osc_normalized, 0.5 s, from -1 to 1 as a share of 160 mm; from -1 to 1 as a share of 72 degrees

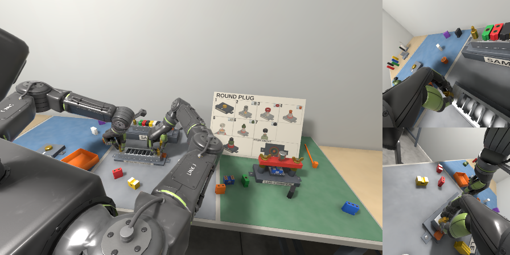R 517 39 946, -1 0 -100, -58 82 1, 8, tips 15 35 124, 24 59 125, 7 57 125, -10 40 62, -21 39 56. L 471 211 946, 1 -1 -100, -26 -96 0, 8, tips 15 -33 124, 24 -55 125, 6 -57 125, -10 -40 63, -21 -39 57. Base. Camera -27 -326 1463, 79 31 -52, 37 -93 2

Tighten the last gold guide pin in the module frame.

[0.005, -0.005, -0.004, -0.007, -0.004, -0.435, 1.00, 0.000, 0.000, 0.000, 0.000, 0.000, 0.000, 0.000, 0.000, 0.000, 0.001, 0.005, -0.018, -0.004, -0.003, -0.012, 0.001, -0.004, 0.001, 0.007, 0.000, -0.432, 1.00, 0.002, -0.016, 0.000, 0.000, 0.010, -0.001, 0.001, 0.018, -0.005, 0.001, 0.001, -0.024, -0.003, -0.001, -0.020, 0.000, 0.000, 0.000]
